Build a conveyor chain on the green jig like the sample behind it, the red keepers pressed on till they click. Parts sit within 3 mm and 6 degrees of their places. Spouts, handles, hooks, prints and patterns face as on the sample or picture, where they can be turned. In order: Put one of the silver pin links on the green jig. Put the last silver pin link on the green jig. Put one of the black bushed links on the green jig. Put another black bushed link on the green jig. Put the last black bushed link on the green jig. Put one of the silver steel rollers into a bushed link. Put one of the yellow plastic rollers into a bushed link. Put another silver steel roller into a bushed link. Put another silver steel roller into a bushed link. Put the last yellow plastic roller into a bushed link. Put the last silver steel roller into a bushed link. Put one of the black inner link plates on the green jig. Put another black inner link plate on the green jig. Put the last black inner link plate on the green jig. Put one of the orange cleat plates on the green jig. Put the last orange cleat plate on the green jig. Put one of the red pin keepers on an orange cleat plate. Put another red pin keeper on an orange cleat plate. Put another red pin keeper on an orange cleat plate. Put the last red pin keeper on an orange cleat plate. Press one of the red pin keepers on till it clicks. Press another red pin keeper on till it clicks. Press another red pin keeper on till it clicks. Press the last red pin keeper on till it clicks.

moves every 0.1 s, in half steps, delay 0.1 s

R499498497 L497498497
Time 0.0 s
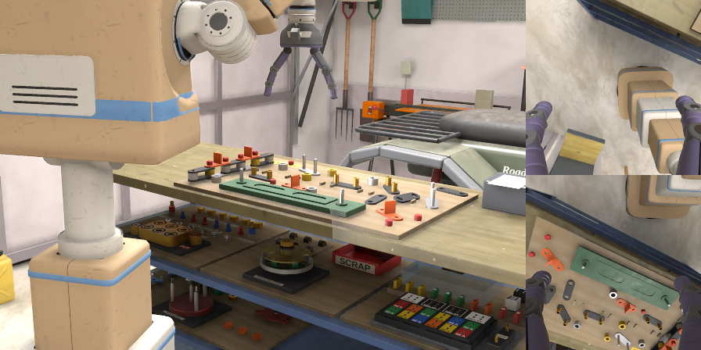C515 R524546611500600500404500527126t500426646i500574647e539463559 L380546688500600500596500473126t500575646i500426647e348469643

B500500498
B501499494
B502499488
B502498482
B503497475
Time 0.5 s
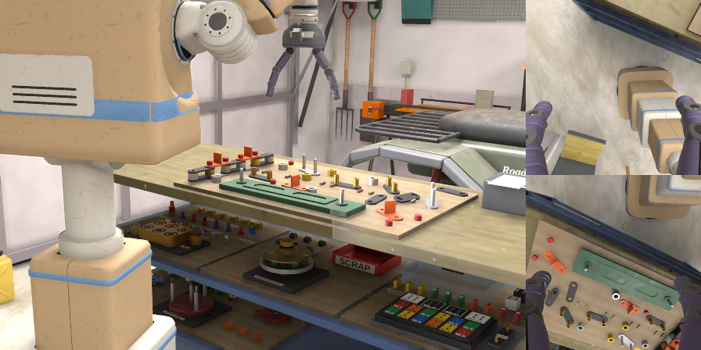C515 R526546607500600500405500531126t500426646i500574647e540463555 L386546690500600500595500469126t500575646i500426647e351469646

B504496469
B505496463
B506495457
B506495452
B507494447
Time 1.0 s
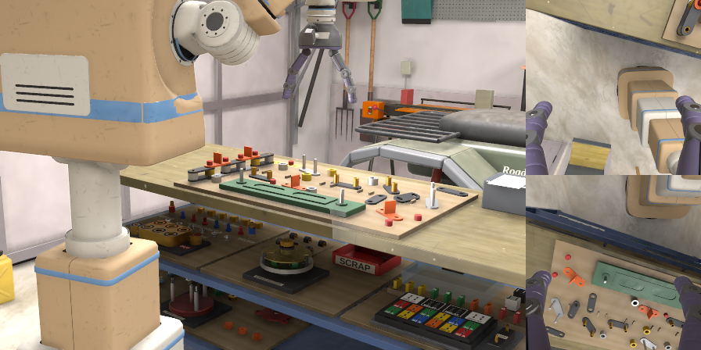C515 R535546594500600500410500544126t500426646i500574647e541463539 L407546695500600500590500457126t500575646i500426647e367469656

R497496497 B507493441
B508493438
B508493434
L499498497 B509492430
B509491425
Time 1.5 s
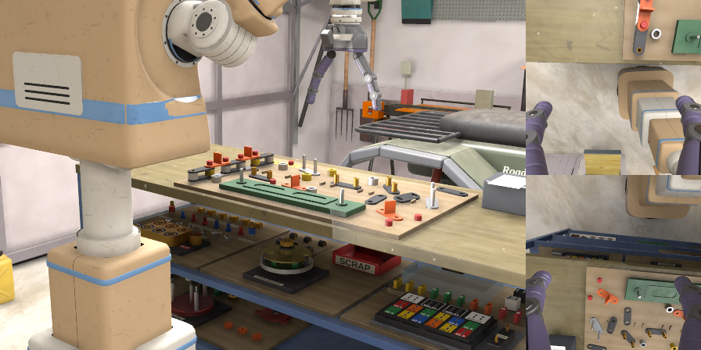C515 R544545568500600500423500564126t500426646i500574647e537463513 L444546696500600500577500437126t500575646i500426647e396469668

B510491422
B510491420
B510491418
B510490417
B511490414
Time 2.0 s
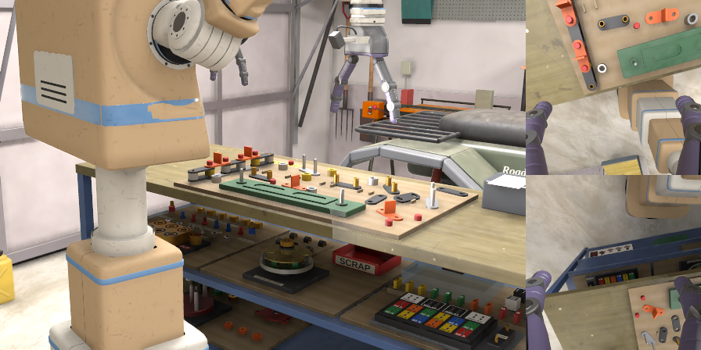C515 R547545529500600500448500585126t500426646i500574647e524463483 L494546684499600500552500415126t500575646i500426647e436469673

B511490414
B511490412
B511490414
B511490413
B511490414
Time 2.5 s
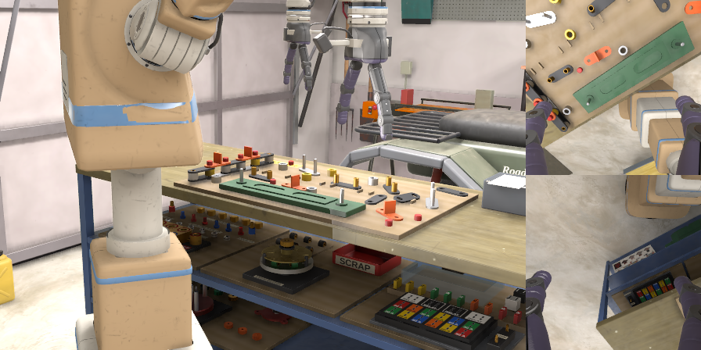C515 R538545496500600500475500597126t500426646i500574647e501463456 L533546659500600500525500403126t500575646i500426647e478469665

B510490417
B510490418
B510490420
B510491423
B509492427
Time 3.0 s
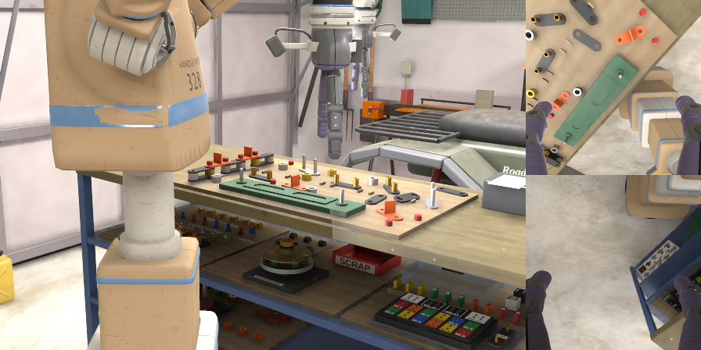C515 R521546466500600500505500600126t500426646i500574647e473463439 L564546623500600500496500400126t500575646i500426647e513469645

B509492429
B508492434
B508493437
B507494442
B507494448
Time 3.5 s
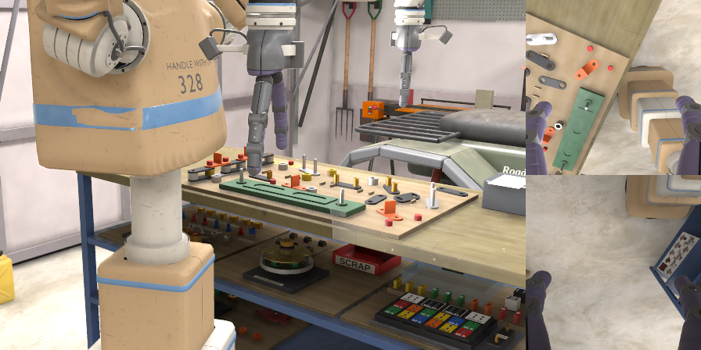C515 R500546447500600500529500596126t500426646i500574647e447463432 L580546589500600501472500404126t500575646i500426647e535469622

B506494452
B505495459
B505496464
B504497470
B503498476
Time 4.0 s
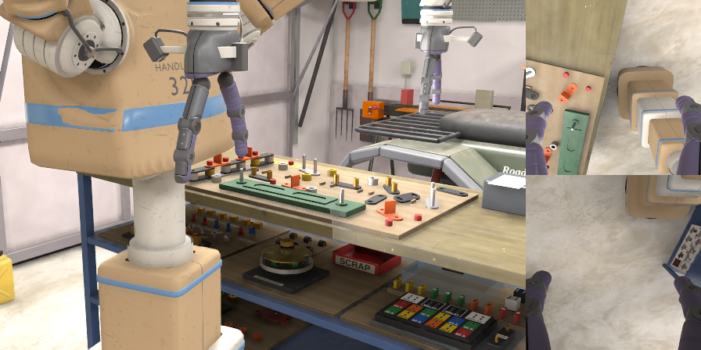C515 R485546438500600500542500591126t500426646i500574647e431463431 L585546566500600501458500409126t500575646i500426647e546469606

B502498482
B502498488
B501499494
hold
hold
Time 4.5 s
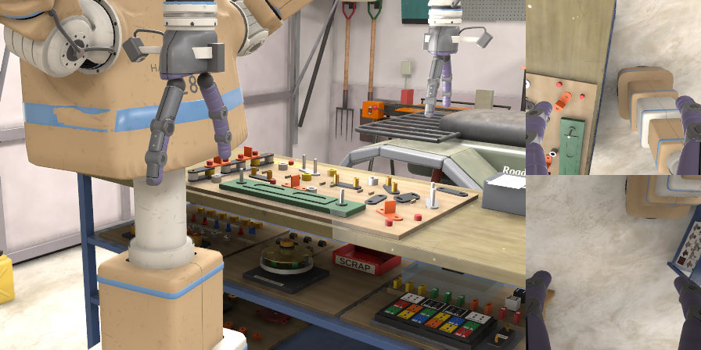C515 R481546436500600500546500589126t500426646i500574647e427463431 L586546560500600500454500411126t500575646i500426647e549469601

hold
L497500501
L495504496497500503500
L490512491493500508500
L486520485487502513500
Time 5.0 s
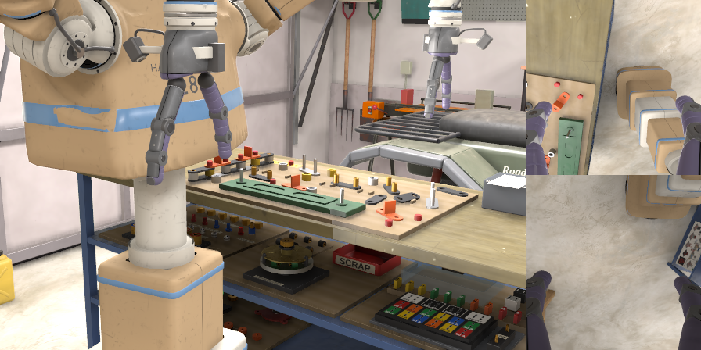C515 R481546436500600500546500589126t500426646i500574647e427463431 L585547559497600498454497411126t500575646i500426647e550470602

L484526478482502515500
L479530474479500520500
L476534469475500526500e530552516
L477534467470498528500e533562521
L477534467465496531500e533570528
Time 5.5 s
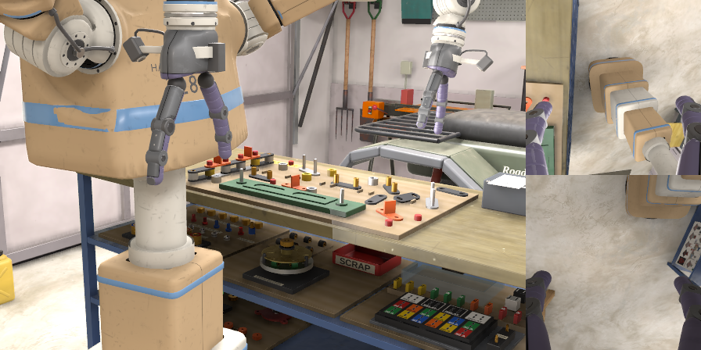C515 R481546436500600500546500589126t500426646i500574647e427463431 L579557549474593475459466415126t500575646i500426647e557481606

L480530472462494532500e529574535
L486528479460488533500e524580542
L494524486457484535500e520584549
L507520498453480533500e512590554
L520518515452474531500e502594564
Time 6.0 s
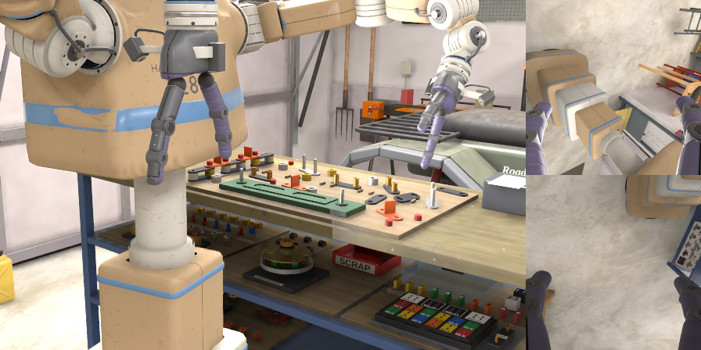C515 R481545436500600500546500589126t500426646i500574647e427463431 L577563544456570444482431430126t500575646i500426647e562502619

L535516534455470528500e493588567
L547516557457464524500e480584574
L555518583458460518500e470578579
L562518613462454513500e458568585
L563520638470454507500
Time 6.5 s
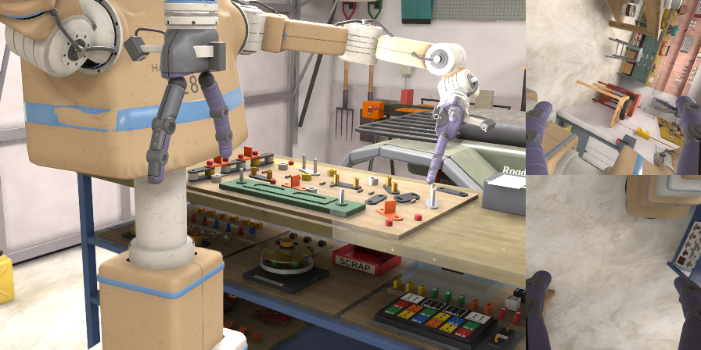C515 R481545436500600500546500589126t500426646i500574647e427463431 L591567561471533410516409461126t500575646i500426647e556523640

L560516665477452499500
L548512682486452491500
L532508700497454489500
L509508700512460489500
L487512689528466492500
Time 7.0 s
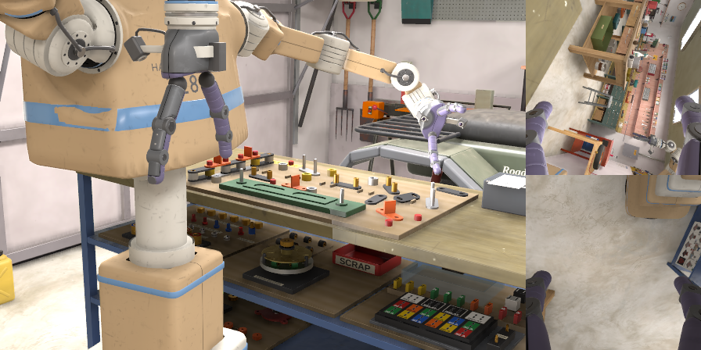C515 R481545436500600500546500589126t500426646i500574647e427463431 L605571610512526404522405477126t500575646i500426647e539525663

L471514680541474496500
L457510665552480502500
L448504647559488506500e460418527
L447496626562496510500e476410509
L452482610566504511500e491402495
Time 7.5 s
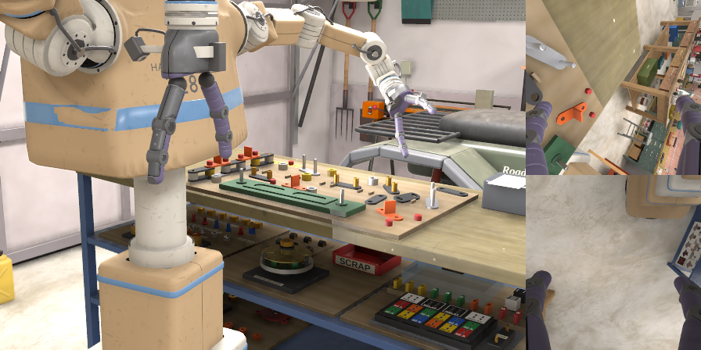C515 R481545436500600500546500589126t500426646i500574647e427463431 L596574654526567430529426440126t500575646i500426647e527506673

L462468586561510512500e502404482
L476458568558514510500e515412467
L492452544554518509500e527424454
L510450520548520507500e536436447
L526452498542524505500
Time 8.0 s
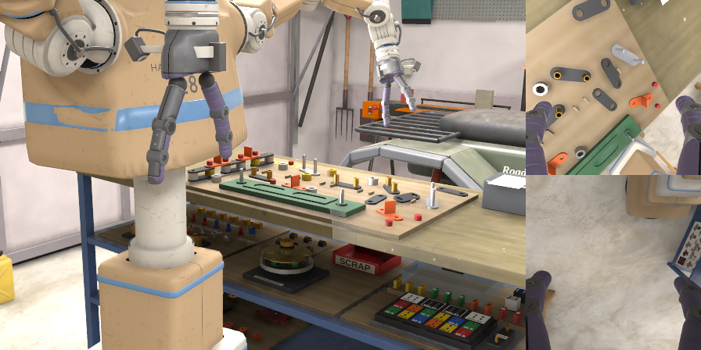C515 R481545436500600500546500589126t500426646i500574647e427463431 L593563672512596473520471406126t500575646i500426647e531484664

L535460478534526505500
L539468458528526503500
L541476444523526501500
L539486437516526501500
L533498437513526504500e542504442
